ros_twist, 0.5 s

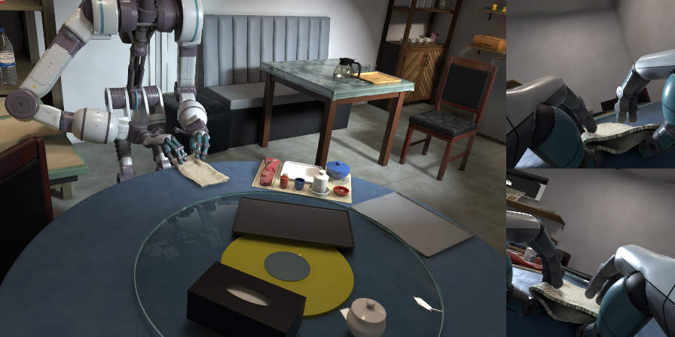R 516 0 18, 64 38 -66, 69 8 72, 42, tips 21 25 153, 30 88 155, 6 88 154. L 506 81 17, 71 -39 -58, -65 -8 -75, 26, tips 22 -36 152, 30 -82 154, 6 -84 154. Base. Camera 2048 -608 794, -76 48 -43, 49 86 9

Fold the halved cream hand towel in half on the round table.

right_twist: {linear: {x: -0.006, y: -0.001, z: 0.002}, angular: {x: 0.00, y: 0.00, z: 0.00}}
right_gripper: {position: 0.031}
right_thumb: {thumb_x: 0.003, thumb_y: 0.017, thumb_z: -0.002}
right_index: {index_x: 0.000, index_y: -0.010, index_z: -0.001}
right_middle: {middle_x: 0.000, middle_y: -0.005, middle_z: 0.000}
left_twist: {linear: {x: -0.001, y: 0.002, z: 0.004}, angular: {x: 0.00, y: 0.00, z: 0.00}}
left_gripper: {position: 0.021}
left_thumb: {thumb_x: 0.000, thumb_y: -0.009, thumb_z: 0.000}
left_index: {index_x: 0.000, index_y: 0.005, index_z: -0.001}
left_middle: {middle_x: 0.000, middle_y: 0.004, middle_z: 0.001}
cmd_vel: {linear: {x: 0.000, y: 0.000}, angular: {z: 0.000}}
